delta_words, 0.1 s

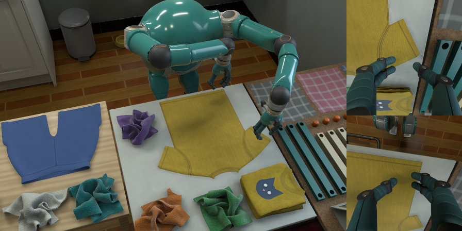R 238 1130 1057, -1 100 0, 89 0 46, 30, tips 0 -24 145, 12 23 146, -12 23 146. L 417 1139 788, 1 100 -4, 96 0 28, 36, tips 0 27 146, 12 -26 147, -12 -26 147. Base. Camera 1993, 2 79 61, 100 -2 0

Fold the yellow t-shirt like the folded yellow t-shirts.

R right 11 down 19 away 8 tipaway 0 open 1t500500500i500500500m500500500 L right 1 down 17 away 5 tipaway 1 open 1t500501500i500500500m500500500 B500500500
